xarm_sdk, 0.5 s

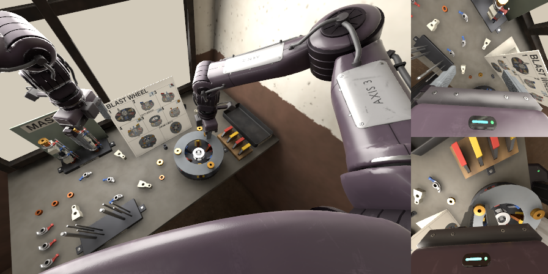R 523 -107 909, 0 0 -100, -100 -7 0, 25. L 511 257 1050, 0 0 -100, 94 -34 0, 110. Base. Camera 127 -14 1479, 55 -12 -83, -21 -98 0
right.set_servo_cartesian([522.9, -106.7, 908.8, -179.9, 0.0, -86.0])
right.set_gripper_position(196)
left.set_servo_cartesian([511.2, 257.1, 1050.2, 179.9, 0.0, 70.1])
left.set_gripper_position(850)
base.move(0.0, 0.0, 0.0)

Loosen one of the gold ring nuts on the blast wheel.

right.set_servo_cartesian([523.1, -106.6, 908.7, -180.1, -0.1, -57.0])
right.set_gripper_position(2)
left.set_servo_cartesian([511.1, 257.6, 1049.6, 179.8, 0.0, 70.1])
base.move(-0.1, 0.0, 0.0)
